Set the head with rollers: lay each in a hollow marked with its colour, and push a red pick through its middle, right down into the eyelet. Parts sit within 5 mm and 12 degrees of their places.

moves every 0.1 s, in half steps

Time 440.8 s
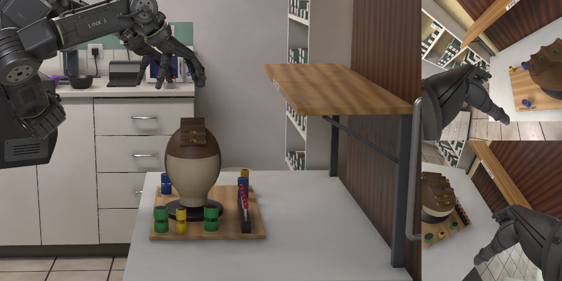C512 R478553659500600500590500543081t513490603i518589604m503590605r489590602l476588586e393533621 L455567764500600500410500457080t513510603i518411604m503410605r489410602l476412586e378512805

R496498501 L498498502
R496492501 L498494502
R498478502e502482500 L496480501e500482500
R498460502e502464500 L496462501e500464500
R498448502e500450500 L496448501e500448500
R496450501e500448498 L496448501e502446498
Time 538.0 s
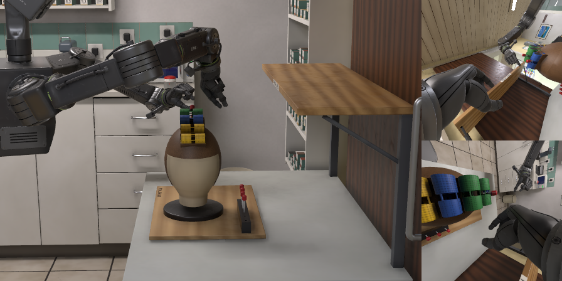C512 R506579728554584500460526588013t512522605i513557606m506536562r491534555l482533550e456542646 L481591805572535440497587548021t512484605i512438605m506463562r492466556l482467550e384564847

R576604392526486502500e494596432
R562618398526486504500e490594442
R546628406526486504500e488592452
R530636416524488504500e486590460
R514640428522488502500e484586468
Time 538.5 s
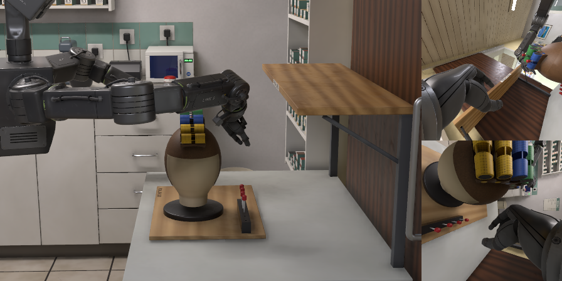C512 R519603709550584521451508587013t512522605i513557606m506536562r491534555l482533550e454561634 L481591805572535440497587549021t512484605i512438605m506463562r492466556l482467550e384564847

R502634444518492500500e488574478
R492618460512494500500
R490592476
R490560488504498500500
R494534494
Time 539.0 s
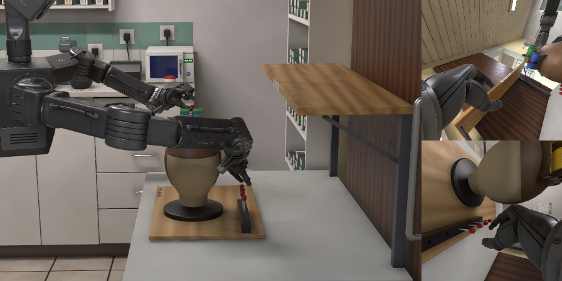C512 R518625701549582530447500585013t512522605i513557606m506536562r491534555l482533550e451573630 L481591805572535440497587549021t512484605i512438605m506463562r492466556l482467550e384565847

R496514498
hold
hold
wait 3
R498498502
hold
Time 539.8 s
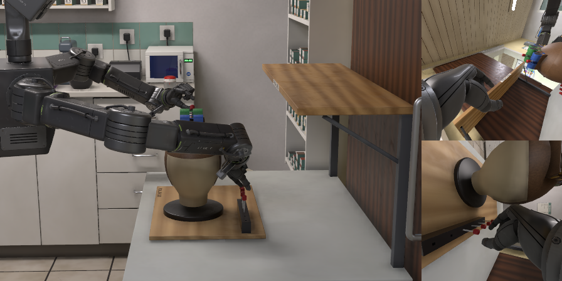C512 R518627701549582530447500585013t512522605i513557606m506536562r491534555l482533550e451574630 L481591805572535440497587548021t512484605i512438605m506463562r492466556l482467550e384565847

hold
hold
R496498500
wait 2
R498506500
R500516500
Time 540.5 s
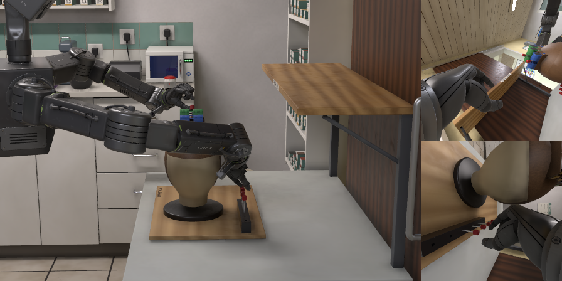C512 R518628702549582530447500585013t512522605i513557606m506536562r491534555l482533550e451574630 L481591805572535440497587548021t512484605i512438605m506463562r492466556l482467550e384565847

R500528500
R498536500
R498534500
R498526500
R498514500
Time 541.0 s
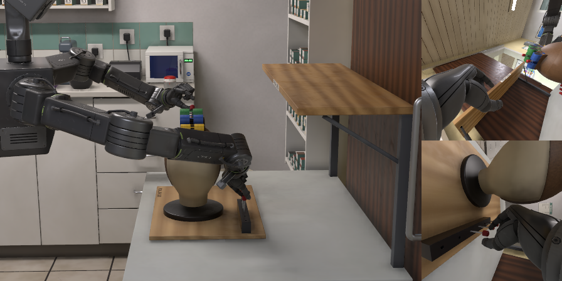C512 R518634702549582531447500585013t512522605i513557606m506536562r491534555l482533550e451578631 L481591805572535440497587549021t512484605i512438605m506463562r492466556l482467550e384565847

hold
hold
hold
R498500500t500505500i500496500
R498502498t500507500i500494500
Ri500493500
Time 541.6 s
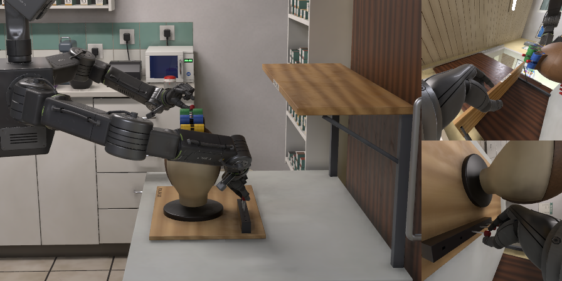C512 R518635702549582530447500585006t512526605i513553606m506536562r491534555l482533550e451578631 L481591805572535440497587548021t512484605i512438605m506463562r492466556l482467550e384565847

R498502498t500503499i500496499
Rt501505499i501495499m500500499r500500499l500500499
R498498500m500500498r500500498l500500498
R498492500
R498482500t500504499m500500498r500500498l500500498
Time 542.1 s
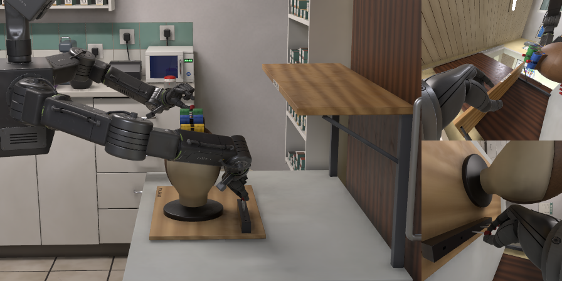C512 R518635702549582530447500585002t513529605i513550606m506536560r491534553l482533548e451578631 L481591805572535440497587548021t512484605i512438605m506463562r492466556l482467550e384565847

R498462500
R496442500e500472494
R496414498e498458490
R494390498498500500500e496448488
R492368502e498442490
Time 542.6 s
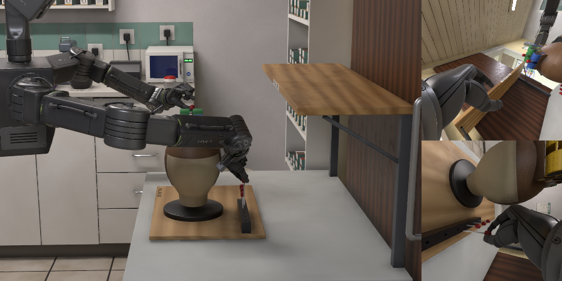C512 R518620701549582530447500585002t513529605i513550606m506536559r491534552l482533547e451572629 L481591805572535440497587548021t512484605i512438605m506463562r492466556l482467550e384564847

R486354508496500500500
R476346516
R468342524496500500500
R458346534496500500500e498434506
R450348542494498500500
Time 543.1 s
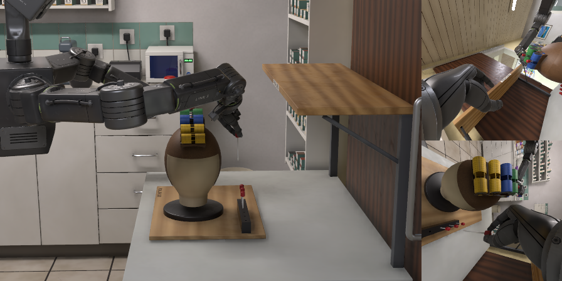C512 R513590706549583528447503585002t513529605i513550606m506536559r491534552l482533547e449560628 L481591805572535440497587548021t512484605i512438605m506463562r492466556l482467550e384564847

R440354550
R432360558494500500500
R424368568494500500500
R416378574e504432536
R406402576496500500500e500434534
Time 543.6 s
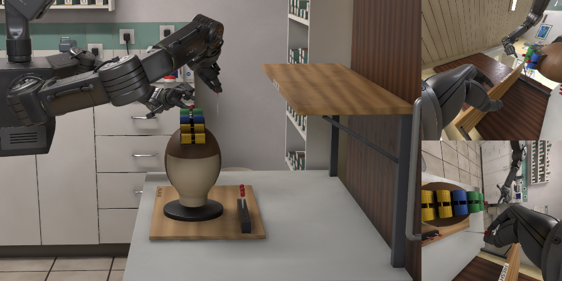C512 R499563718549584524447506585002t513529605i513550606m506536559r491534552l482533547e450547632 L481591805572535440497587548021t512484605i512438605m506463562r492466556l482467550e384564847

R402430574496500500500
R412466564
R428496550498498500500
R452514530
R472520514
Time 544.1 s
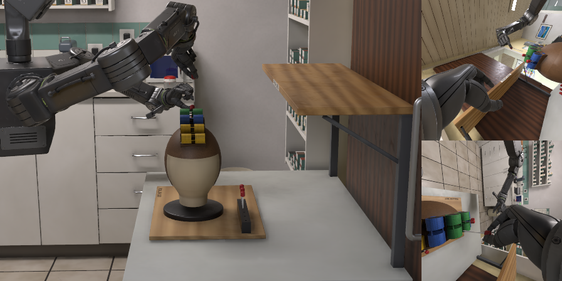C512 R484558730549584523447508584002t513529605i513550606m506536559r491534552l482533547e449539636 L481591805572535440497587548021t512484605i512438605m506463562r492466556l482467550e384564847

hold
R492508500500500500500
R496502498
hold
hold
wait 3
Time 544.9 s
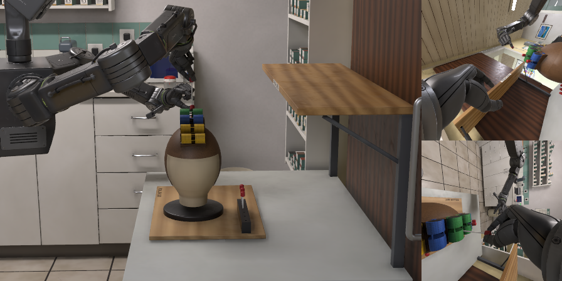C512 R483560730549584523447508584002t513529605i513550606m506536559r491534552l482533547e449540636 L481591805572535440497587548021t512484605i512438605m506463562r492466556l482467550e384564847

hold
R498500498
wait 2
R498504496502500502500
R496508496504500504500
R496518496t501503499
R496528496504500504500
R498538494
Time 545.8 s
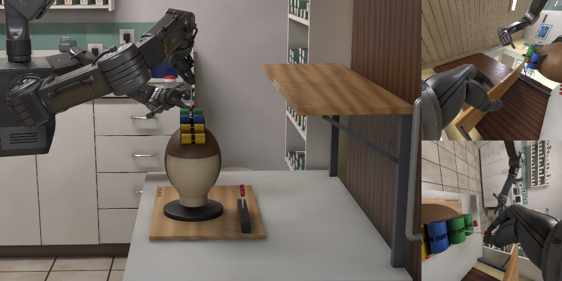C512 R483562730548585524447506584002t513529605i513550606m506536559r491534552l482533547e449542635 L481591805572535440497587548021t512484605i512438605m506463562r492466556l482467550e384564847

R498544494
R500550494e500516490
R500550494
R500548494
R498546494
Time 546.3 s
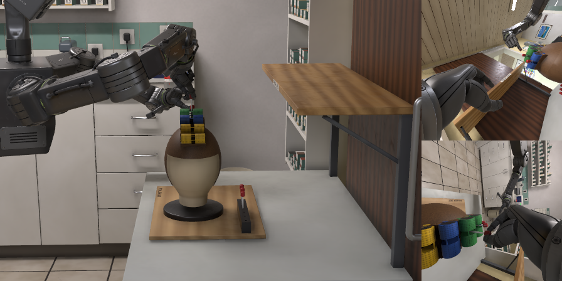C512 R483572729547585525447505585002t513529605i513550606m506536559r491534552l482533547e449546632 L481591805572535440497587548021t512484605i512438605m506463562r492466556l482467550e384564847

R498536494
R498526496
R498514496
hold
hold
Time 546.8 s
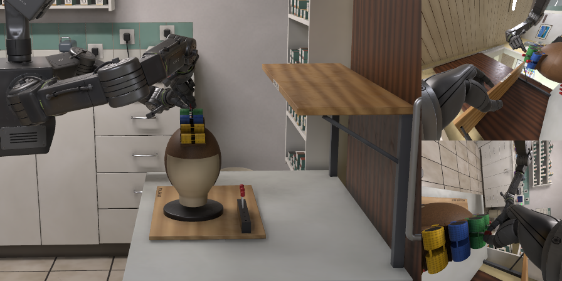C512 R483577728547585525447505585002t513529605i513550606m506536559r491534552l482533547e449548631 L481591805572535440497587548021t512484605i512438605m506463562r492466556l482467550e384564847

hold
R498502498t500502499i500498499
Rt501500500i500499500
Rt500499500i500501500
Rt500498500i500502500
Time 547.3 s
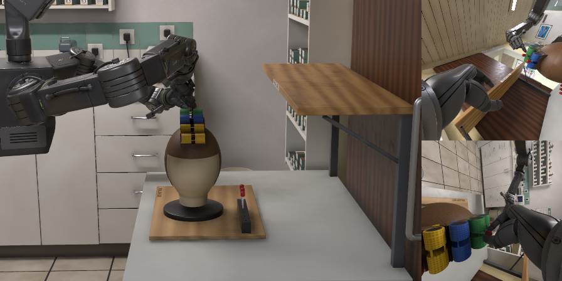C512 R483578728547585525447505585004t513528605i513551606m506536559r491534552l482533547e449548631 L481591805572535440497587548021t512484605i512438605m506463562r492466556l482467550e384564847

Rt500498500i500503500
Rt500497500i500503500
Rt500495500i500505500m500500501r500500501l500500501
Rt500496500m500500502r500500502
hold
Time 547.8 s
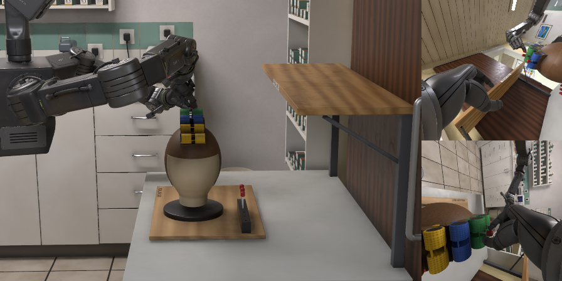C512 R483578728547585525447505585011t513523605i513556606m506536560r492534553l482533548e449548631 L481591805572535440497587548021t512484605i512438605m506463562r492466556l482467550e384564847

R498498500m499500502r500500502l500500501
R498492500
R502482498l501500501
R516468492500504502500i499500500
R536460484498506504500
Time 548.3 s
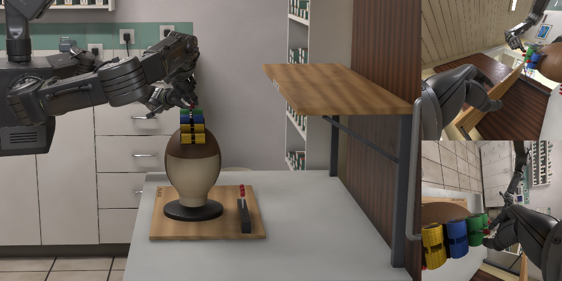C512 R485575727547585524448505585012t513522604i513557606m505536562r492534555l482533549e449548631 L481591805572535440497587548021t512484605i512438605m506463562r492466556l482467550e384564847

R564470472498512508500l500500501
R588494462498516512500e512500518
R606536454498518514500
R614574450496520516500
R608606450496522516500
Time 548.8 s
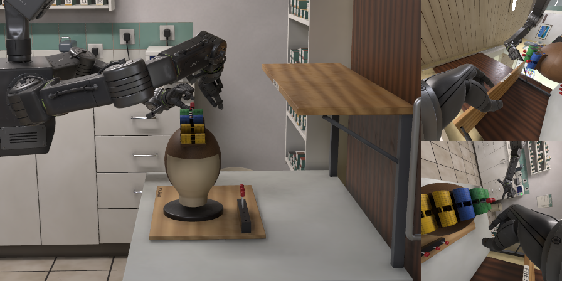C512 R503579720541590518457502590012t513522604i513557606m505536562r492534555l482533550e452549634 L481591805572535440497587548021t512484605i512438605m506463562r492466556l482467550e384564847

R598626454496522516500e524548524
R578642458496520514500
R562650464496518512500
R540654470496516508500
R522652476498512506500e510560510
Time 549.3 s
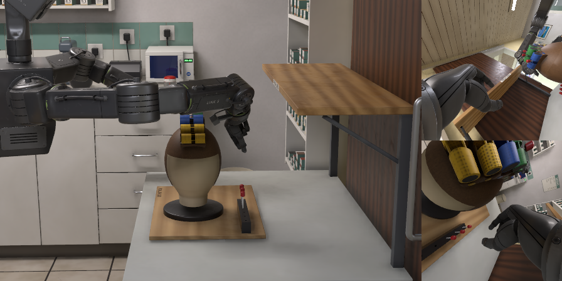C512 R518607712533594511468500595012t513522604i513557606m505536562r492534555l482533550e456560638 L481591805572535440497587549021t512484605i512438605m506463562r492466556l482467550e384564847

R506636482
R496614486
R494580492
R494550496
R496524498
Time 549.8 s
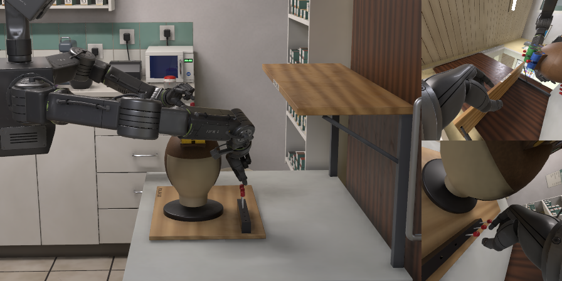C512 R518627710533594510470500595012t513522604i513557606m505536562r492534555l482533550e456569638 L481591805572535440497587549021t512484605i512438605m506463562r492466556l482467550e384564847

hold
hold
hold
R498506498
R498516498
R496528498
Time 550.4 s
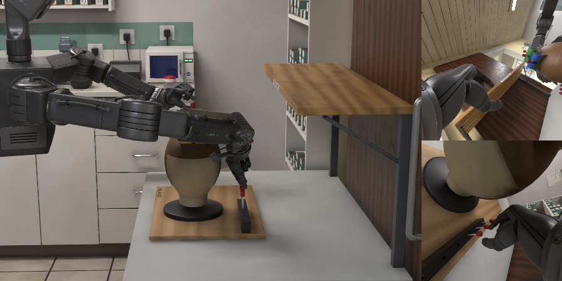C512 R518629710533594510470500596012t513522604i513557606m505536562r492534555l482533550e456570638 L481591805572535440497587548021t512484605i512438605m506463562r492466556l482467550e384564847

R496536498
R498534498
R498526500
R498514500
hold
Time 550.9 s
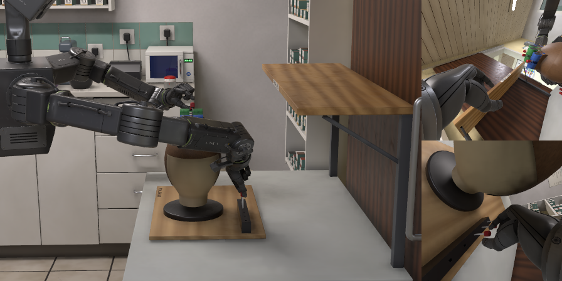C512 R518635710533594510470500596012t513522604i513557606m505536562r492534555l482533550e457573639 L481591805572535440497587548021t512484605i512438605m506463562r492466556l482467550e384564847

hold
hold
R498500500t500503500i500495500
Rt500505500i501493500
R498502500i501493500
Rt500505500i501494500
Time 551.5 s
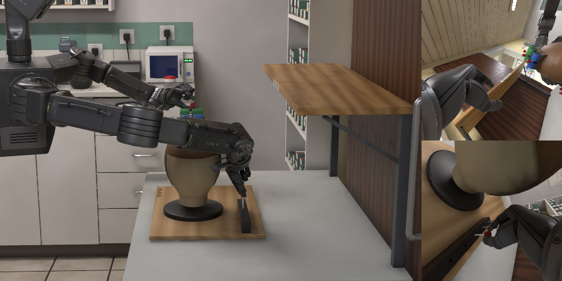C512 R518635710533594510470500596005t513526605i513550606m505536562r492534555l482533550e457574639 L481591805572535440497587548021t512484605i512438605m506463562r492466556l482467550e384564847

Rt500504500
Rt500501500i500496499
R498492498t500502499i500495498m500500499r500500499l500500499
R498482498t500505499i501493498m500500498r500500498l500500498
R498460498i501495499e500478498
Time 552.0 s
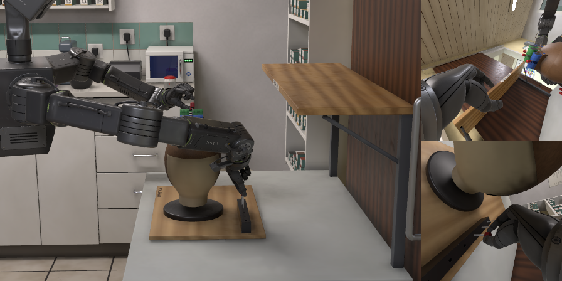C512 R518634710533594510470500596003t513527605i513548606m505537561r492534554l482533549e457574639 L481591805572535440497587548021t512484605i512438605m506463562r492466556l482467550e384564847

R498436496m500500498r500500498l501500498e502468496
R498408488502500500500e496456486
R498384480504500500500t500504499i500496499
R492362474508500502500
R484348470510500502500t501503499
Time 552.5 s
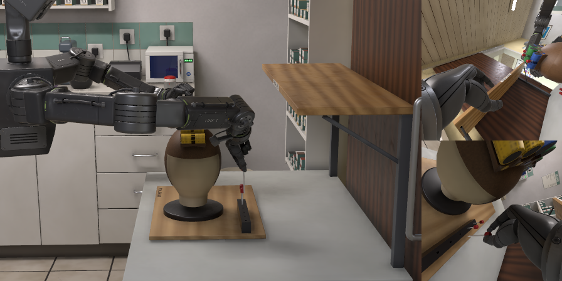C512 R517613707533594513470498596003t512527605i513548606m505537559r492534553l482533547e455565635 L481591805572535440497587548021t512484605i512438605m506463562r492466556l482467550e384565847

R472340472514500502500i501497499m500500501r500500501l500500501e470450460
R460336476514500500500e470448462
R446340484514500500500t500503499e466448462
R434344494514500502500i500497499
R422350502514500502500t500504499i500496499
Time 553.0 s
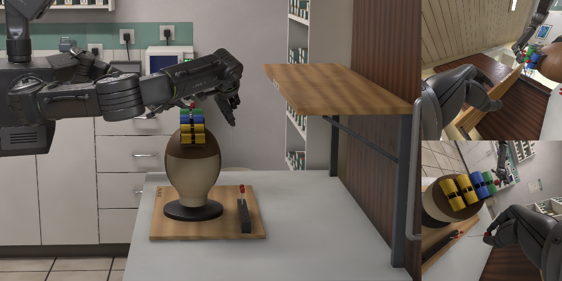C512 R508581704533592521471488595003t513527605i514548606m505537560r492534554l482533548e448555627 L481591805572535440497587548021t512484605i512438605m506463562r492466556l482467550e384564847

R412358510514500502500t500505499i500495499
R402378518514500502500t501505499m500500499r500500499l500500499
R396402526514498500500
R402442530514498502500t501504499e472490474
R416474530t500503499i501496498e476494478
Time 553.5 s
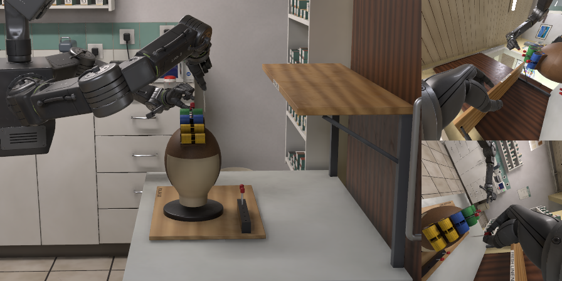C512 R490561708532590530471480593003t513527605i513548606m505537559r492534553l482533547e441551621 L481591805572535440497587548021t512484605i512438605m506463562r492466556l482467550e384564847

R442502524508500502500
R466514516t500503499i500497499m500500501r500500501l500500501
Rt500504499i500497499
R494508504t500505499i500496499r500501500
Ri501495499m500500499l501500500
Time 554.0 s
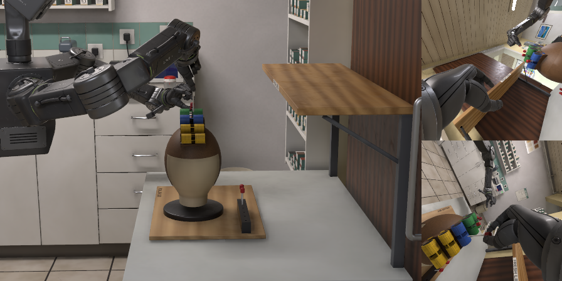C512 R484562711532589532471477593003t513527605i513548606m505537560r492534553l482533548e439551618 L481591805572535440497587548021t512484605i512438605m506463562r492466556l482467550e384565847

Rl501500499
Rr500500499
Rt501504499
R496500500t501503499i500496499
R496504502502498502500i500497499r500500501
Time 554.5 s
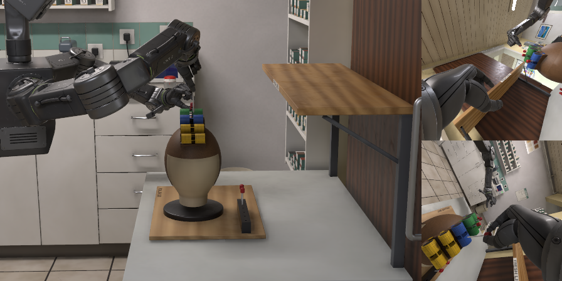C512 R484563711532589532471477593003t513527605i513548606m505537559r492534552l482533547e439551618 L481591805572535440497587548021t512484605i512438605m506463562r492466556l482467550e384565847

R494508504504498504500m500500501l500500501
R494514506
R496524506t500504499i501496499
R498534508t500505499i501495498
R498544510m500500499r500500499l500500499
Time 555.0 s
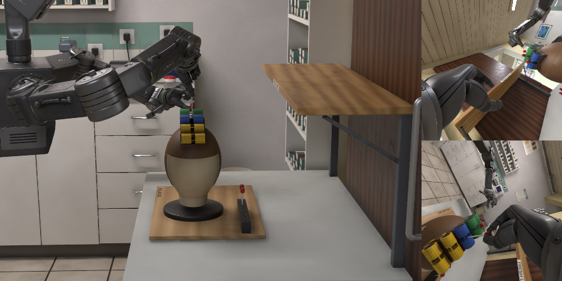C512 R483567713530589534471475592003t513527605i514548606m505537560r492534553l482533548e439553618 L481591805572535440497587548021t512484605i512438605m506463562r492466556l482467550e384565847

R498552512
R498554514
R498552512
R498546510
R496534508
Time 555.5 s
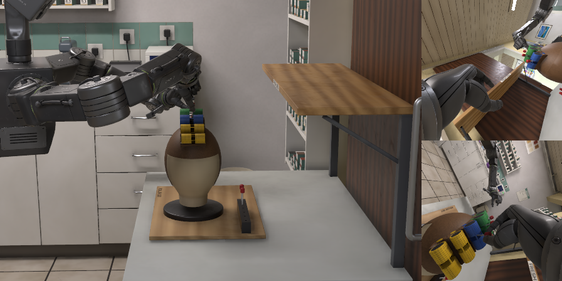C512 R484577715530589534470475592003t513527605i514548606m505537559r492534552l482533547e440556618 L481591805572535440497587549021t512484605i512438605m506463562r492466556l482467550e384565847

R496522506
R498510502
R498504500
hold
hold
R498500500t500502500i500498500
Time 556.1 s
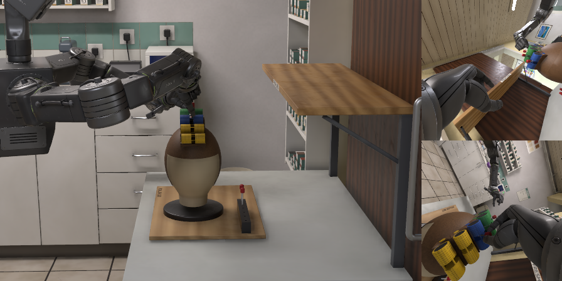C512 R484580716530589534470475592003t513527605i514548606m505537559r492534552l482533547e441557618 L481591805572535440497587548021t512484605i512438605m506463562r492466556l482467550e384565847

R498502500t501500500i500500501
Rt500499500i500501500
Rt500498500i500501499
Rt500497500i500502499
Rt500497500i500504500
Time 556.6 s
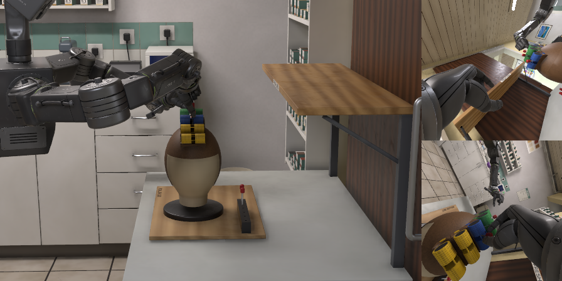C512 R484580716530589534470475592006t513525605i513549605m505537559r492534552l482533547e441557618 L481591805572535440497587548021t512484605i512438605m506463562r492466556l482467550e384565847

Rt500495500i499508500m500500501r500500501l500500501
Rt500498500m500500502r500500502
hold
Rm500500502r500500502l500500501
R498494498l500500501
R498488496500502502500m500500501l500500501
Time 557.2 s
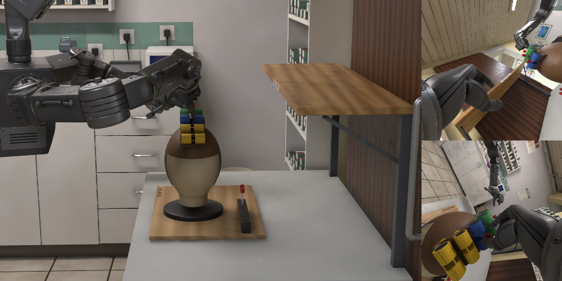C512 R484580716530589534470475592012t512522605i513557606m505537562r492534555l482533549e441557618 L481591805572535440497587548021t512484605i512438605m506463562r492466556l482467550e384565847

R506474488498504506500
R518462474498510512500e500482504
R538462460496518520500l501500501
R560478450494526530500
R576516450490532538500
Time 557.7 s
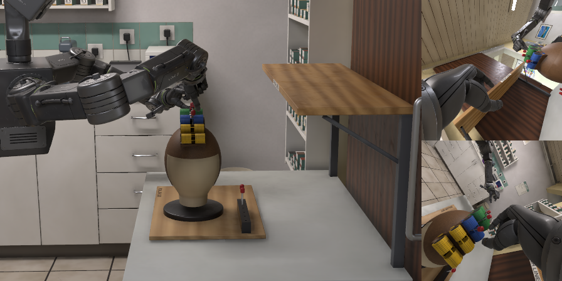C512 R487575712525592531478474594012t513522605i513557606m505537562r492534555l482533550e441555619 L481591805572535440497587548021t512484605i512438605m506463562r492466556l482467550e384565847

R588560462488538544500
R590600480488540546500
R586628502488542548500e552520556
R580642520488542548500e556520568
R572648534488542548500
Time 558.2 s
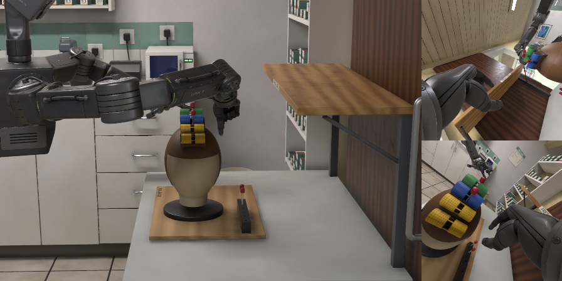C512 R505593707498598520514481597012t513522605i513557606m505537562r492534555l483533550e449557627 L481591805572535440497587549021t512484605i512438605m506463562r492466556l482467550e384564847

R566646546488542546500
R562642552488540542500
R552628550490534536500
R540610544492528528500
R526586532494520520500e526538572
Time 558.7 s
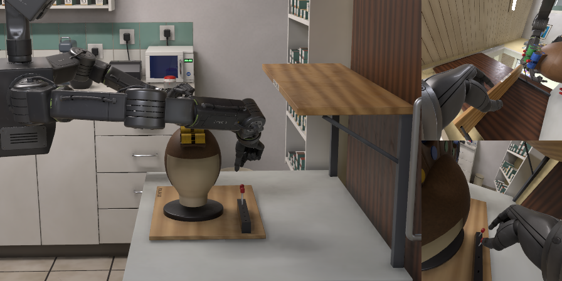C512 R517620716473595516542496591012t513522605i513557606m505537562r492534555l483533550e460566646 L481591805572535440497587549021t512484605i512438605m506463562r492466556l482467550e384564847

R514558520
R504532508498506504500
R500514502
hold
hold
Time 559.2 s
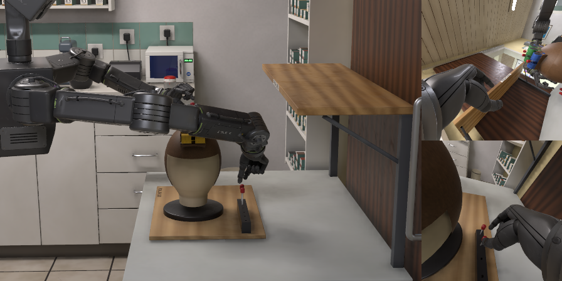C512 R519627718469594516547500589012t513522605i513557606m505537562r492534555l483533550e462569652 L481591805572535440497587548021t512484605i512438605m506463562r492466556l482467550e384564847

R498500500
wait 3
R496506498
R496516498
R498528498
R498536498
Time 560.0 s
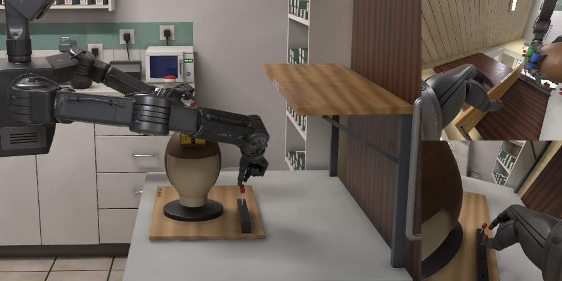C512 R519629718470594516546500589012t513522605i513557606m505537562r492534555l483533550e462571652 L481591805572535440497587548021t512484605i512438605m506463562r492466556l482467550e384564847

R498534498
R498526498
R498514500
R496506500
hold
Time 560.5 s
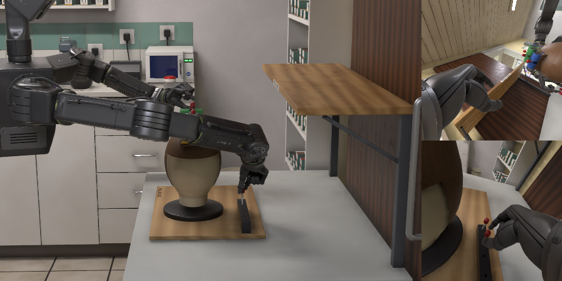C512 R519635718470594516546500589012t513522605i513557606m505537562r492534555l483533550e462574653 L481591805572535440497587548021t512484605i512438605m506463562r492466556l482467550e384564847

hold
hold
R498500500t500506500i500494500
hold
R498502502t500506500i500494500
R498502500t500503499i500497499
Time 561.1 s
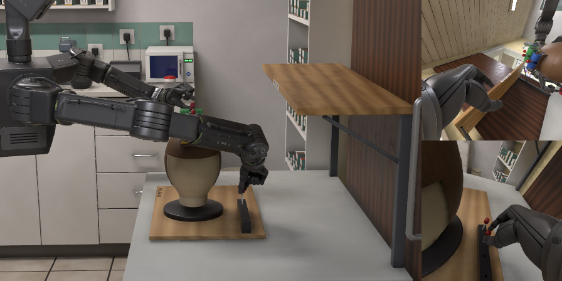C512 R519635718470594516546500589004t513527605i513551606m505537562r492534555l483533550e462574653 L481591805572535440497587548021t512484605i512438605m506463562r492466556l482467550e384564847

Rt500504499i501495499m500500499r500500499l500500499
R498498498t500504499m500500498r500500498l500500498
R498492498
R498480498m500500498r500500498l500500498
R496460496
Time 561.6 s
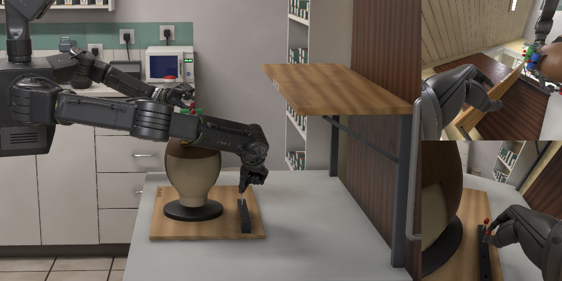C512 R519634718470594516547500589002t513528605i513550606m505537560r492534553l482533548e462574653 L481591805572535440497587548021t512484605i512438605m506463562r492466556l482467550e384564847

R492440492502500500500
R484416476508500500500e490460460 Le504502498
R478398460514500500500e478458438
R468382440520500502500e466458416 Le504502496
R460372428526500502500e454466406
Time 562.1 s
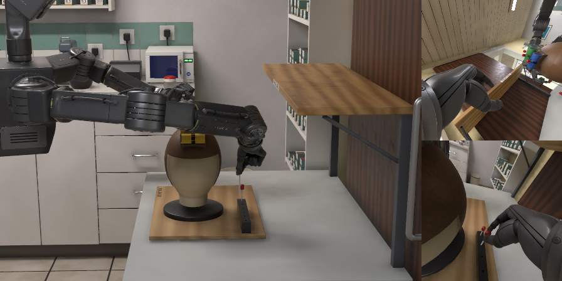C512 R516618714470593522547495588003t512528605i513550606m505537559r492534553l482533547e459566643 L481591805572535440497587548021t512484605i512438605m506463562r492466556l482467550e384565847

R454364422530500502500e446468404
R452356424534500502500
R452352430534498502500
R450350436534498502500
R446350444534498502500
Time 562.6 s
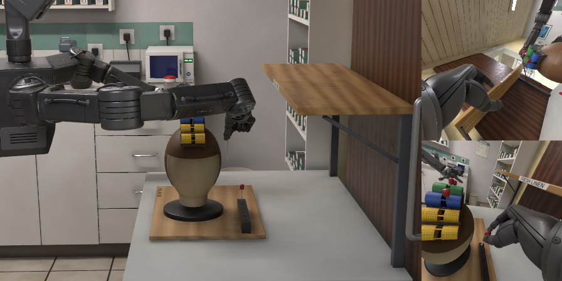C512 R508590700470586541547476585003t512528605i513550606m505537559r492534553l482533547e447561625 L481591805572535440497587548021t512484605i512438605m506463562r492466556l482467550e384564847

R438356454534498504500e444488444
R424380468532498502500e442490446
R412410482530498502500
R410454500524500502500t501504499i500497499m500500499
R420490510518500502500
